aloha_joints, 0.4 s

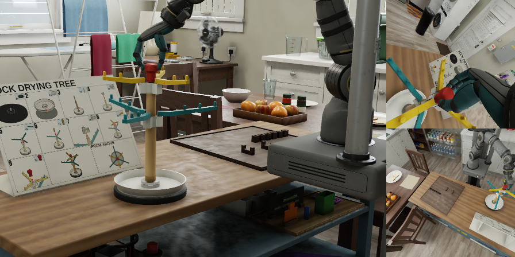R joints -55 14 -4 86 -14 46 24, 393 388 333, 0 -2 -100, 83 55 -1, 27, tips 14 19 105, 17 58 105, 4 59 105. Torso joints 579. Base. Camera -714 1361 495, 68 -70 -21, -71 -70 2
[-0.954, 0.250, -0.063, 1.503, -0.246, 0.799, 0.426, 0.34, 0.014, 0.019, 0.105, 0.017, 0.058, 0.105, 0.004, 0.059, 0.105, 0.579, 0.000, 0.000, 0.000]

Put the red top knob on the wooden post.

[-1.226, 0.475, -0.275, 1.205, -0.489, 1.274, 1.280, 0.15, 0.015, 0.031, 0.102, 0.017, 0.049, 0.103, 0.004, 0.052, 0.103, 0.579, 0.000, 0.000, 0.000]
